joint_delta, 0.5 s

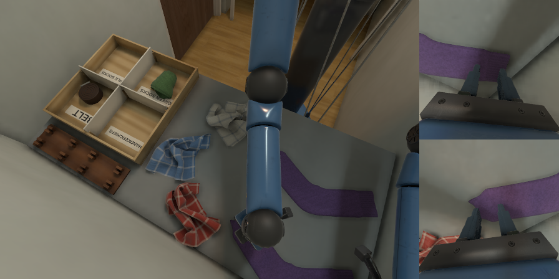R joints -16 40 50 -2 -88 52, 640 -58 42, 3 -3 -100, 58 81 0, 36. L joints 2 42 45 -1 -83 17, 681 239 42, 7 2 -100, -32 95 0, 37. Torso joints 656. Base. Camera 660 -139 731, -33 -17 -93, -36 93 -4

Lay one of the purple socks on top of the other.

R501509456504532500500 L500508457500534500500 B500500500
